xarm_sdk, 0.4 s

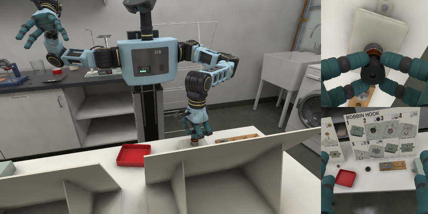R 316 -404 445, 86 1 -51, -7 -99 -14, 112, tips 19 -66 131, 19 66 131, -19 66 131, -19 -66 131. L 531 72 77, 0 0 -100, -98 -22 0, 11, tips 19 14 109, 19 -13 109, -19 -13 109, -19 13 109. Base. Camera 1021 -173 485, -87 20 -46, 25 97 -4
right.set_servo_cartesian([316.1, -404.2, 444.6, -164.9, -57.9, -16.8])
right.set_gripper_position(850)
right.move_thumb(18.6, -65.8, 131.2)
right.move_index(18.6, 65.7, 131.2)
right.move_middle(-18.6, 65.7, 131.2)
right.move_ring(-18.6, -65.7, 131.2)
left.set_servo_cartesian([531.3, 72.4, 76.7, 179.9, 0.1, -77.3])
left.set_gripper_position(82)
left.move_thumb(18.6, 13.6, 109.0)
left.move_index(18.6, -13.4, 108.8)
left.move_middle(-18.6, -13.0, 108.7)
left.move_ring(-18.6, 13.2, 109.1)
base.move(0.0, 0.0, 0.0)

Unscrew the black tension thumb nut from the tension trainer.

right.set_servo_cartesian([316.2, -404.0, 444.6, -165.0, -57.9, -16.7])
left.set_servo_cartesian([531.5, 72.9, 76.8, 179.8, 0.0, -121.1])
left.set_gripper_position(0)
left.move_thumb(18.6, 7.6, 109.0)
left.move_index(18.6, -8.4, 108.8)
left.move_middle(-18.6, -8.0, 108.7)
left.move_ring(-18.6, 8.2, 109.1)
base.move(-0.1, 0.0, 0.0)
